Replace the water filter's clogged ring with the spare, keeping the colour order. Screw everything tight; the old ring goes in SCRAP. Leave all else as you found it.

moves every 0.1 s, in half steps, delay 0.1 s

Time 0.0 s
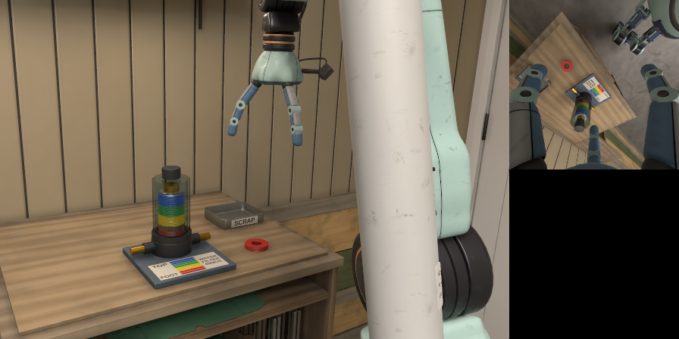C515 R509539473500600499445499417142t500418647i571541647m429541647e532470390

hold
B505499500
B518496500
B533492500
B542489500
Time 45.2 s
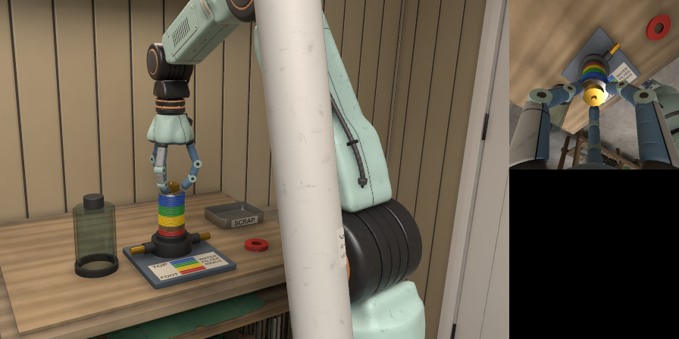C515 R457571491500600500572500431041t500472647i524514647m475514647e503479423

R498500499500498500500t500505500i496498500m505497500
Rt500505500i496497500m505497500
R500500500500496500500t500505500i498499500m505497500
R500500500500488500500t500503499i495497498m505497498
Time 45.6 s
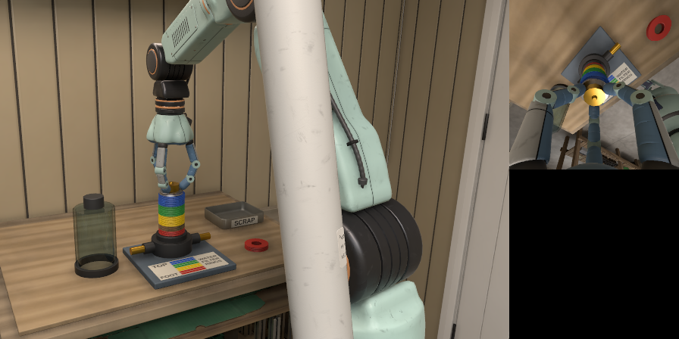C515 R457571491500600500573500431031t500477647i521512647m480512647e503479423

R500500500500474500500t500508496i488493494m512493494
R500500500500442500500t500513494i483490491m517490490
R499500502500410500500m517492491
R499500502500394500500t500512494i485489492
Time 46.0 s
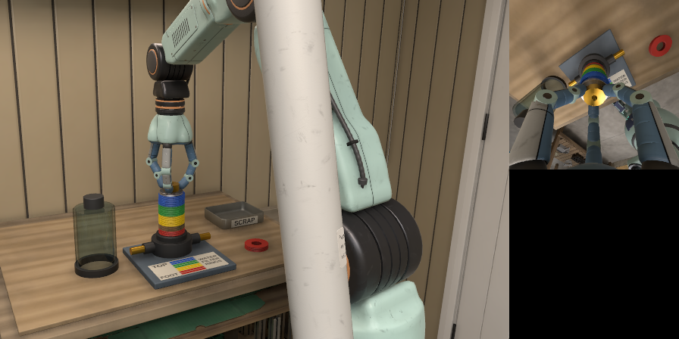C515 R457571490500600500591500458028t500478646i519512646m481510647e503479423

R500498500501390498500t500513494i483488491m519491490
R500498500501390498500i483487490m520491489
R500498500500390500500
R499498502500392500500
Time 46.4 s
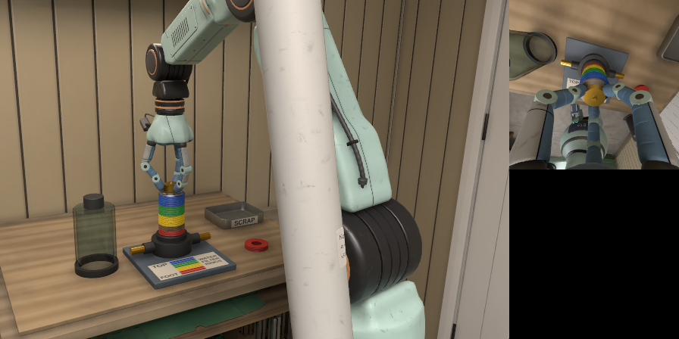C515 R457571490501600500593499538027t500479646i519512646m481510646e503479423

R499498502500390500500
R499498502500388500500
R499500502500390500500
R497500501501392498500
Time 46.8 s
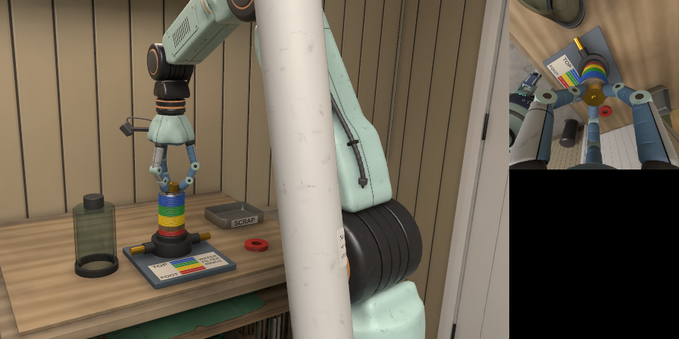C515 R457571491500600500535500594027t500478646i519512646m481510646e503478423

R498498499501390498500
R498498499501390498500
R498500499500390500500
R498500499498390499500t500514494i484487491m520493490
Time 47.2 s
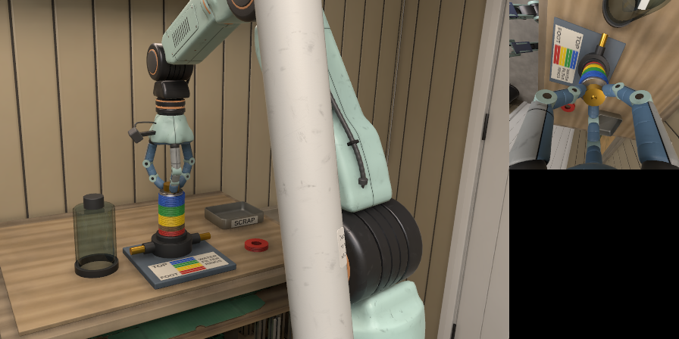C515 R457571491500600501455499589027t500478646i519512646m481510646e503478423

R498498499499392497500
R498498499501390498500
R498500499500392500500
R498500499500390500500
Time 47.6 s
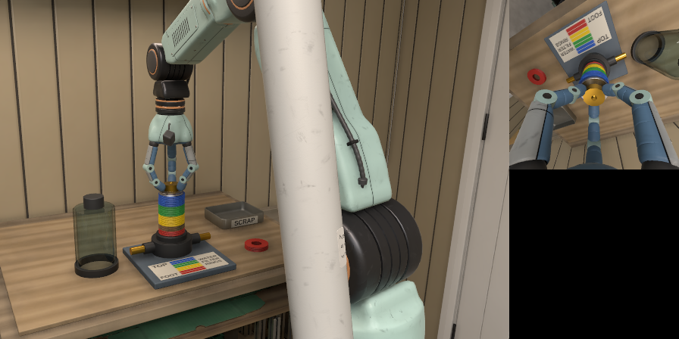C515 R457571491500600500404500528027t500478646i519511646m481510646e503478423

R498500499501392498500
R500500500501392498500
R500500500501390498500
R500500500500392500500
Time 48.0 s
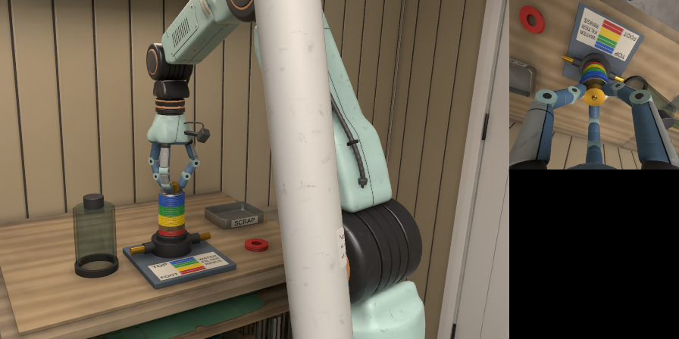C515 R457571491500600501414500449027t500478646i520511646m482511646e503478423

R501500498498390499500
R500500500501390498500
R500500500501390498500
R500500500500392500500
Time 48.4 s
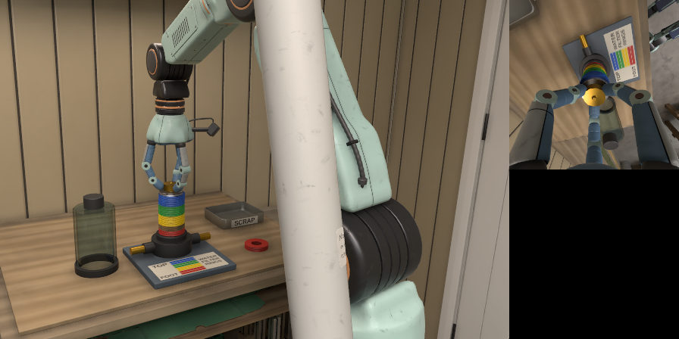C515 R457571491500600500479501402027t500478646i520511646m482511646e503478423

R500500500500400500500
R500500500500434500500
hold
hold
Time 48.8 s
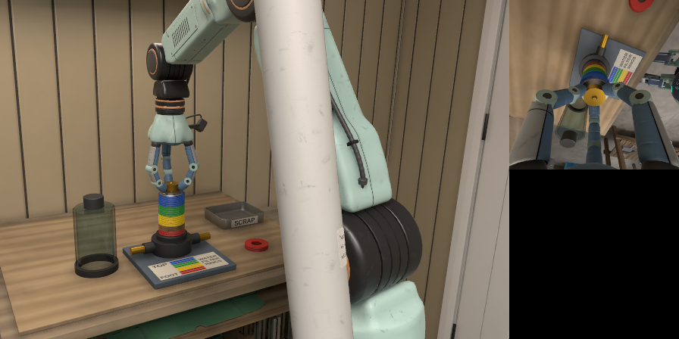C515 R457571491500600500537500407027t500479646i520511646m482511646e503478423

hold
Rt500507497i491494496m510495496
R502500501500504500500t500501500i499500500m501500500
R502500501500516500500t500498500i502501500m498501500
R502500501500534500500t500496500i503502500m497502500
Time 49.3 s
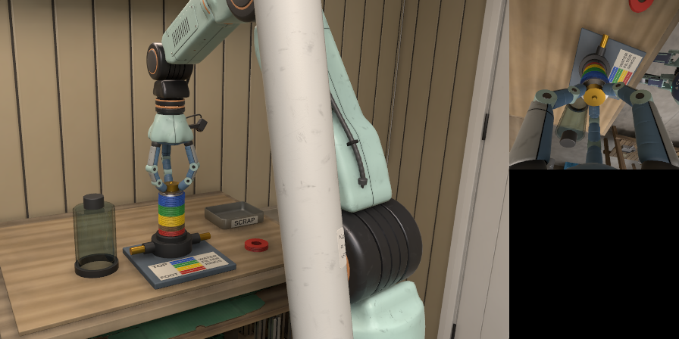C515 R457571491500600500535500406030t500477647i521512647m481512647e503478423

R500500500500566500500t500496500i504502500m497502500
R500500500500594500500
R500500500500604500500t500498500i501501500m497501500
R500500500502608501500i500501500
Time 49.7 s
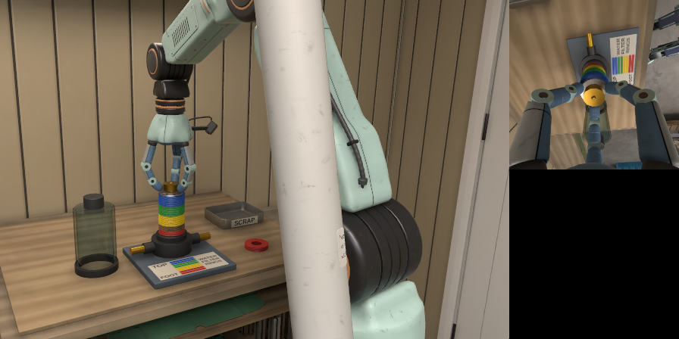C515 R457571491500600500481500402038t500473647i524514647m478514647e503478423

R500500500502610501500t500499500
R500500500499608502500t500499500
R500500500499610502500i501500500
R500500500499608502500
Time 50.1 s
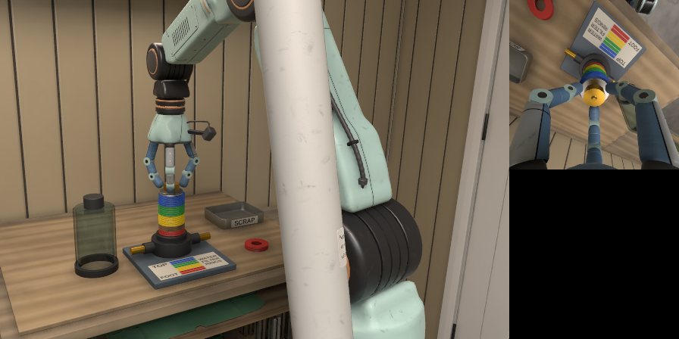C515 R457571491500600500415500447040t500472647i524514647m476514647e503478423

R500500500500608500500
R500500500500606500500
R500500500499608502500
R500500500501608503500
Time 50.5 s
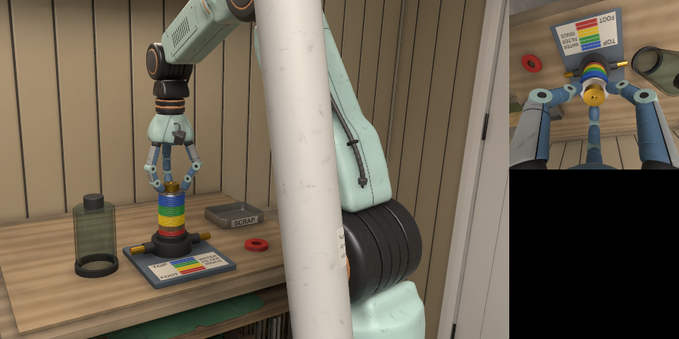C515 R457571491500600500403500526041t500472647i525514647m476514647e503479423

R500500500502608501500
R500500500500608500500
R500500500499608502500
R500500500499610502500
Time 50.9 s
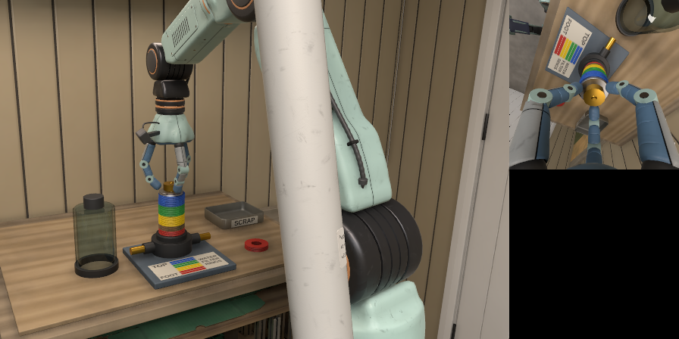C515 R457571491500600500452500588041t500472647i525514647m476514647e503478423

R500500500499610502500
R500500500500606500500
R500500500500608500500
R500500500502610501500
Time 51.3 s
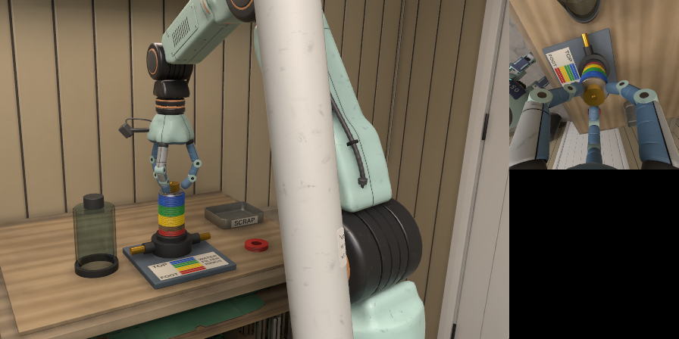C515 R457571491500600500531500595041t500472647i525514647m476514647e503479423

R500500500502610501500
R500500500501606503500
R500500500499608502500
R500500500499608502500
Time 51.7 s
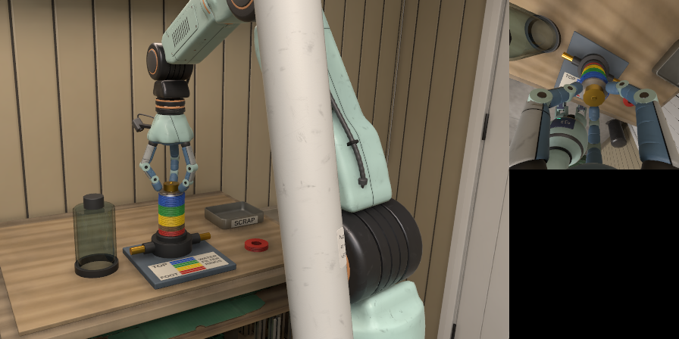C515 R457571491500600501591500542041t500472647i525514647m476514647e503478423

R500500500500608500500
R500500500500608500500
R500500500502608501500
R500500500502600501500
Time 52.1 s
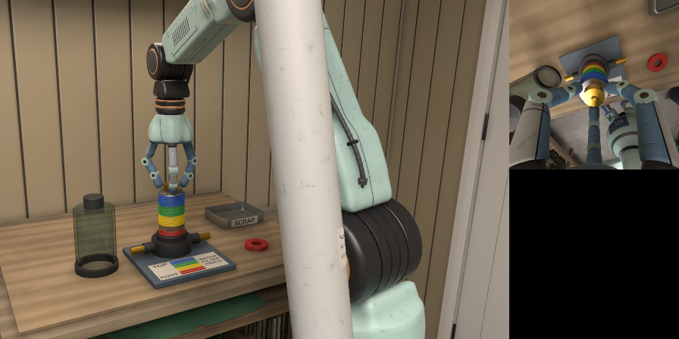C515 R457571491500600500593500463041t500472647i525514647m476514647e503479423

R500500500500564500500
hold
R500500500500504500500
hold
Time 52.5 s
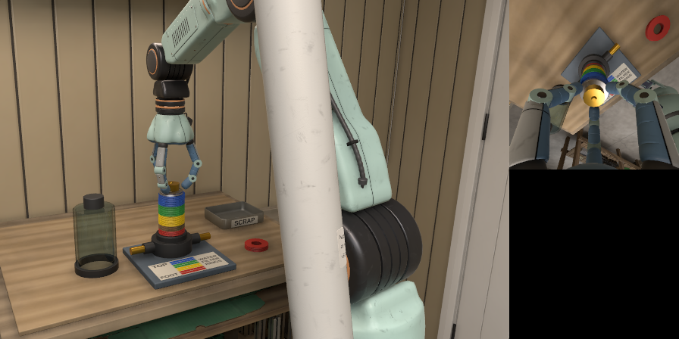C515 R457571491500600500572500431041t500472647i525514647m476514647e503479423

hold
R498500499t500505500i496498500m505497500
R498500499500498500500
Rt500505500i496498500m505497500
R500500500500496500500t500505500i495498500m505497500
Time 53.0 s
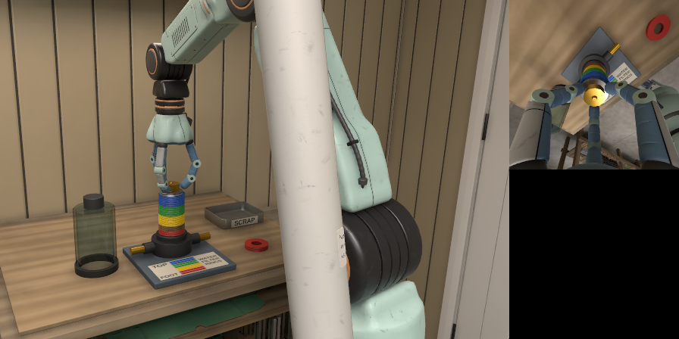C515 R457571491500600500572500431034t500475647i523513647m479512647e503478423

R500500500500488500500t500501500i495497500m501499500
R500500500500474500500t500503498i495497498m506497497
R500500500500440500500t500509496i489493494m513493493
R500500500500410500500t500511495i487491493m515492492
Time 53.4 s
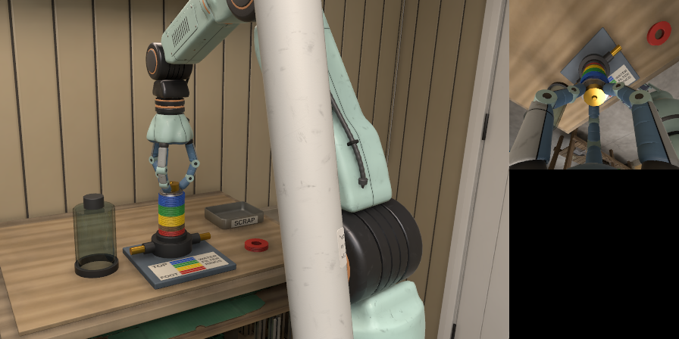C515 R457571490500600500579500439030t500477647i520512647m480511647e503478423

R500500500500394500500m514493493
R500500500498392499500t500511495i487490492m516492492
R498498499499390497500t500512495i485489491m518491491
R497498501501390498500t500514494i483488490m519490490
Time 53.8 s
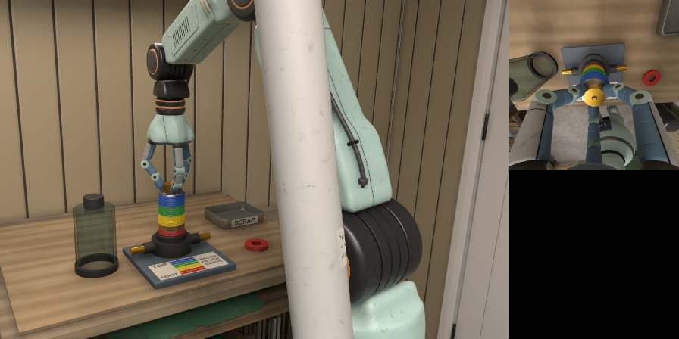C515 R457571490500600500600500508028t500478646i519512646m481510646e503478423

R498498499500390500500
R500498500500392500500i484487491m520490490
R499498502500392500500
R498498499500390500500
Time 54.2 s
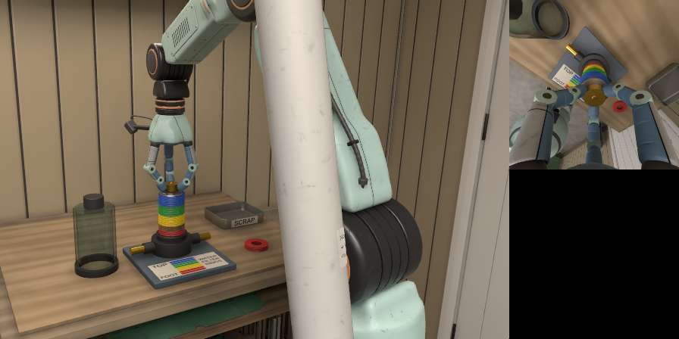C515 R457571490500600500562500578027t500479646i519512646m481510646e503478423

R498500499500392500500
R498500499501392498500
R498498499501390498500
R498498499498390499500
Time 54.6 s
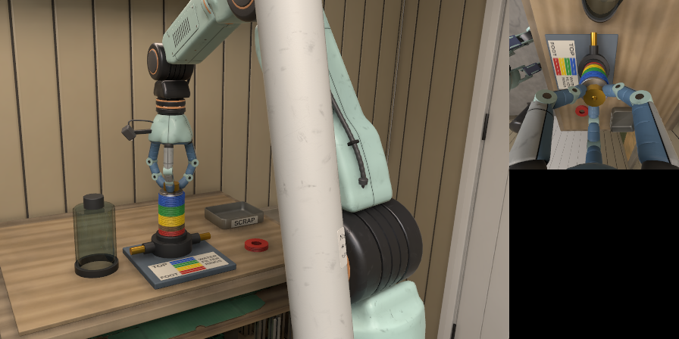C515 R457571490500600501485499599027t500479646i519512646m481510646e503478423

R498500499498392499500i485487491m521491489
R498500499500390500500
R498498499500390500500
R498500499501390498500
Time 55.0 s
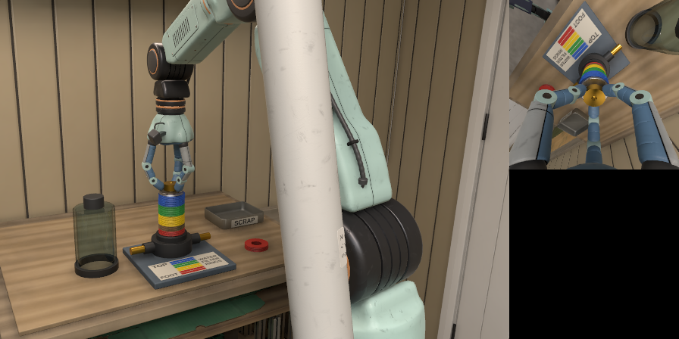C515 R457571491500600500417500556027t500479646i519512646m481510646e503478423

R498500499501390498500
R499498497500390500500
R499500497500390500500
R499500497501392498500
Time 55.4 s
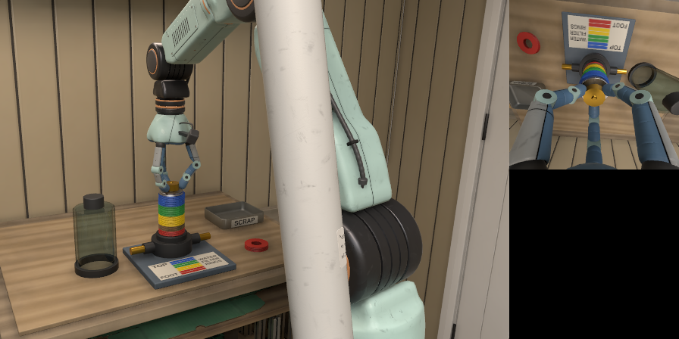C515 R457571491500600500403500476027t500478646i519511646m482510646e503478423

R499500497501392498500i484487491m520492490
R499500497498392499500
R501500498498390499500
R500500500500390500500
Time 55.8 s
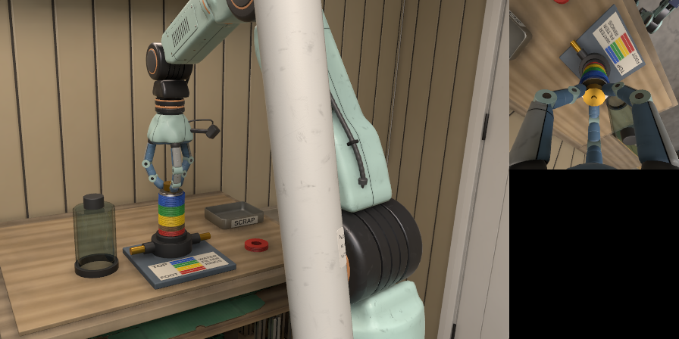C515 R457571491500600500450500413027t500478646i520510646m482510646e503478423

R500500500501390498500
R500500500501398498500
R500500500500436500500
R500500500500478500500i483488490m518491490
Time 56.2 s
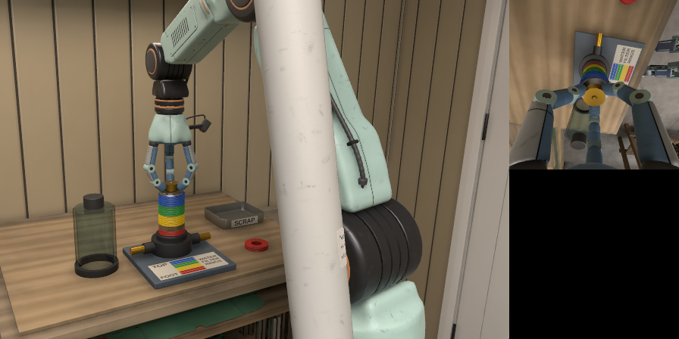C515 R456571490500600500529500404027t500478646i520511646m483511646e503479423

Rt500510496i488491494m512494494
hold
Rt500507497i491493496m509495496
R502500501499502502500t500503499i497497499m503498499
R502500501499504502500t500499500i501500500m499500500
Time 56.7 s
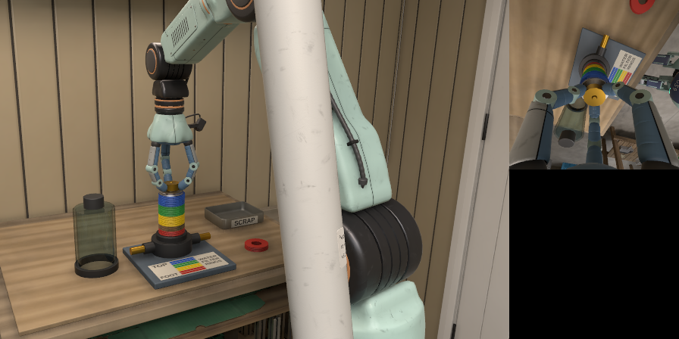C515 R456571490500600500538500408028t500478646i520511646m482511646e503478423

R502500501500516500500t500497500i502501500m498502500
R502500501500536500500t500496500i504502500m497502500
R500500500500566500500
R500500500500592500500
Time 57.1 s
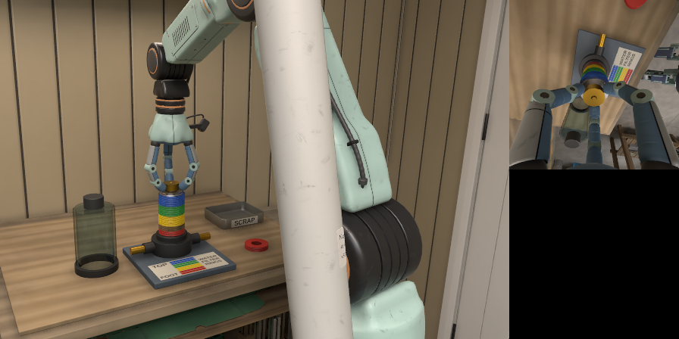C515 R457571490500600500525500403034t500475646i523512647m480513647e503478423

R500500500500606500500t500499500i501501500m497501500
R500500500499608502500t500499500i500501500
R500500500499608502500t500499500
R500500500500610500500t500499500i500501500
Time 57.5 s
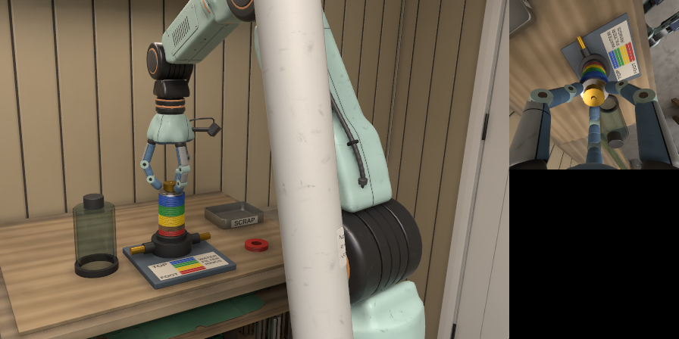C515 R457571490500600500453500412039t500473646i525513647m477514647e503478423

R500500500500608500500m499500500
R500500500500608500500
R500500500500608500500
R499500502499608502500
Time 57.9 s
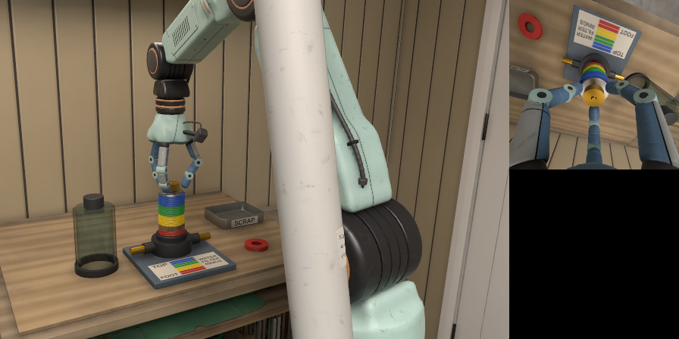C515 R457571490500600500403500475041t500472646i525514647m476514647e503478423

R500500500499610502500
R500500500500608500500
R500500500500606500500
R500500500499610502500
